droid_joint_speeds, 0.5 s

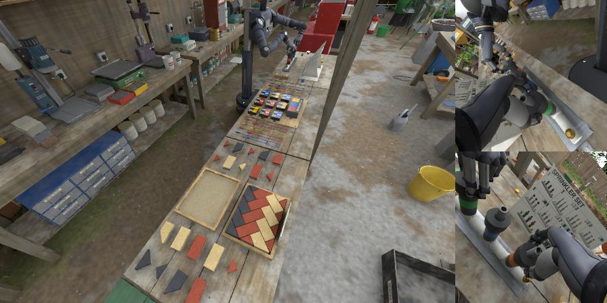R joints 44 44 -57 133 34 -86 52, 441 -114 159, 1 0 -100, 95 33 1, 49, tips 6 15 124, 24 80 126, 5 77 125, -10 43 56, -22 41 51. L joints 61 45 -66 106 99 -73 -52, 441 108 157, 0 0 -100, 25 97 0, 47, tips 17 -16 124, 24 -79 125, 6 -77 125, -10 -41 57, -21 -40 52. Torso joints 732. Base. Camera 864 -2420 959, -34 60 -72, 89 45 -5

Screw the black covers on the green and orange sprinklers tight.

[0.00, 0.00, 0.00, 0.00, -0.01, 0.00, 0.00, 0.37, 0.014, -0.011, 0.000, 0.000, 0.007, 0.000, 0.002, 0.013, 0.000, 0.000, -0.005, 0.011, 0.000, -0.002, 0.010, 0.17, -0.38, -0.12, -0.47, 0.25, -0.74, -1.14, 0.67, -0.008, 0.000, 0.000, 0.000, 0.000, 0.000, 0.000, 0.000, 0.000, -0.001, -0.002, -0.002, -0.001, -0.004, -0.004, 0.002, 0.000, 0.000, 0.000]
